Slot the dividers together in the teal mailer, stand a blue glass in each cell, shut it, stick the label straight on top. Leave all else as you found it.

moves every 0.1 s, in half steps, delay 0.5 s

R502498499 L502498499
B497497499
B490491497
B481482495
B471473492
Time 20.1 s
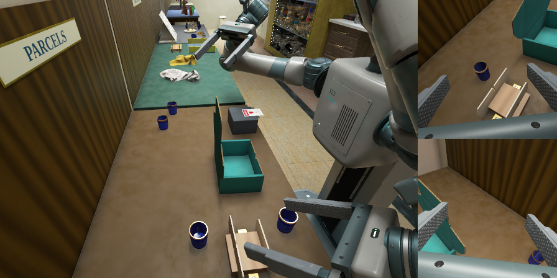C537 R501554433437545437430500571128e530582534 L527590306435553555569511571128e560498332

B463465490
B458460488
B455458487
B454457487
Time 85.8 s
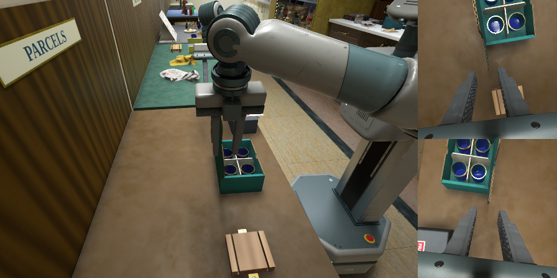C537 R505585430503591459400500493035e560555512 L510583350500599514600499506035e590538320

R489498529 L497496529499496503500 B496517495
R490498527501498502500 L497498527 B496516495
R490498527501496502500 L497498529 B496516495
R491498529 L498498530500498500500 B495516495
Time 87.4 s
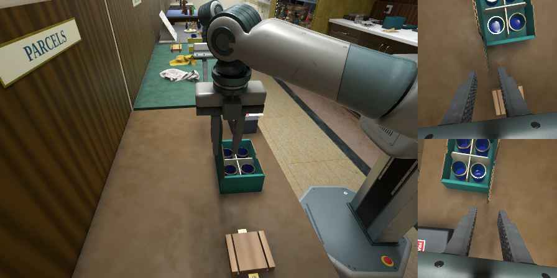C537 R504584430503591459400500493035e572554497 L510583351499599514600500506035e586536308

R500498511500498500500 L501498510 B499505499
R501498508 L501498508500498500500 B499504499
R500498506
R501498504 L501498504 B499501499
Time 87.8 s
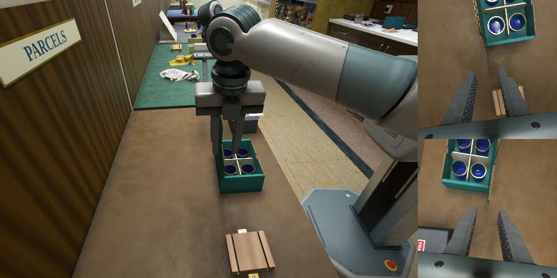C537 R504584430503591459400500493035e574554494 L510583351499599514600500506035e586535307

hold
hold
hold
L503498501
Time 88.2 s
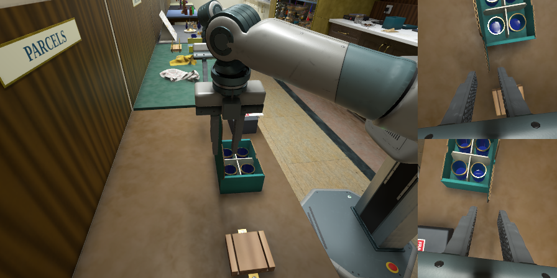C537 R504584430503591459400500493035e574554492 L509583351499599514600500506035e585535306

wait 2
R505512479 L504512516
R507528459 L504528530500498500500
R508544446 L504544535
R507552449 L503550531501498502500
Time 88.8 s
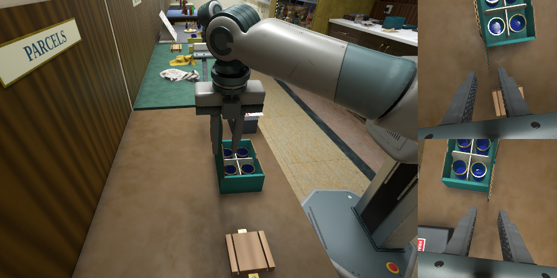C537 R504584431503591459400500493035e575553492 L509583351499599514600500507035e585535306

R508556457 L504552522
R507556466 L504550516
R506550475 L503542509
R505540483 L503532508
R503524490 L502520506
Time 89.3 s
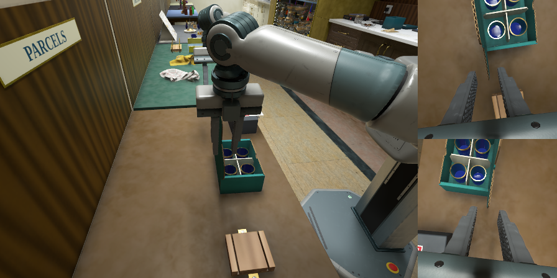C537 R505588426503591459400500493035e574556490 L510587355499599514600500507035e584537306

R503510497
hold
hold
hold
